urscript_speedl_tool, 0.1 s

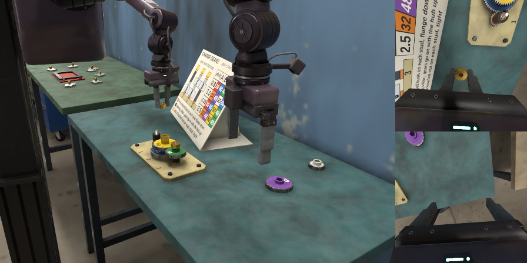R 94 273 607, 0 100 0, 38 0 -93, 110. L -125 382 1202, 0 100 0, -86 0 -51, 26. Base. Camera 1362, 0 38 93, 100 0 0

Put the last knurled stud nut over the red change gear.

speedl(in_tool([-0.004, 0.003, 0.000, 0.00, 0.00, 0.00]), a=5) # right
rq_move(0) # right
speedl(in_tool([0.194, 0.180, 0.001, 0.00, -0.06, -1.42]), a=5) # left
rq_move(255) # left
set_base([0.000, 0.000, 0.00])
